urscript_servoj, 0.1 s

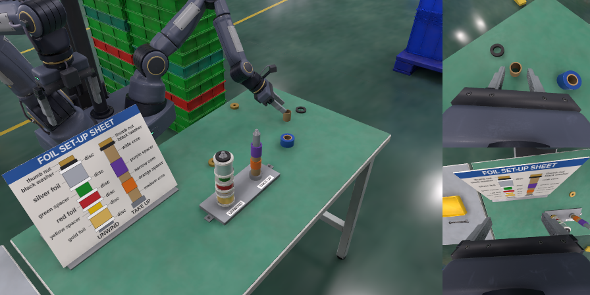R joints 5 2 21 83 -20 101 14, 372 -245 1215, 0 0 -100, 0 100 0, 110. L joints 71 37 43 117 43 -42 115, 449 513 867, 53 47 -71, 67 -74 0, 47. Torso joints 513. Base. Camera 1154 -540 1699, -55 54 -64, 73 68 -4
servoj([0.0818, 0.0354, 0.3689, 1.4439, -0.3533, 1.7553, 0.2402]) # right
rq_move(0) # right
servoj([1.2445, 0.6496, 0.7514, 2.0389, 0.7435, -0.7257, 2.0019]) # left
rq_move(145) # left
set_torso([0.513])
set_base([0.000, 0.000, 0.0000])

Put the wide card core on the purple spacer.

servoj([1.2424, 0.6594, 0.7486, 2.0322, 0.7383, -0.7275, 2.0014]) # left
